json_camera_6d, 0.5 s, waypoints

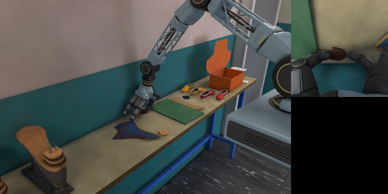R -15 85 1479, -14 88 44, -67 24 -70, 49, tips 0 -38 159, 30 125 157, 0 35 161, -30 124 157. Camera 1468, 1 -92 -39
{"arm": {"position": [-0.015, 0.085, 1.479], "rotation": [0.732, 0.397, -0.554, -0.666, 0.245, -0.705], "gripper": 0.049, "thumb": [0.000, -0.038, 0.159], "index": [0.030, 0.125, 0.157], "middle": [0.000, 0.035, 0.161], "ring": [-0.030, 0.124, 0.157]}}

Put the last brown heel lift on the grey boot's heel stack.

{"arm": {"position": [-0.015, 0.087, 1.481], "rotation": [0.732, 0.397, -0.553, -0.666, 0.245, -0.705], "gripper": 0.040, "thumb": [0.000, -0.033, 0.158], "index": [0.030, 0.125, 0.157], "middle": [0.000, 0.030, 0.160], "ring": [-0.030, 0.124, 0.157]}}
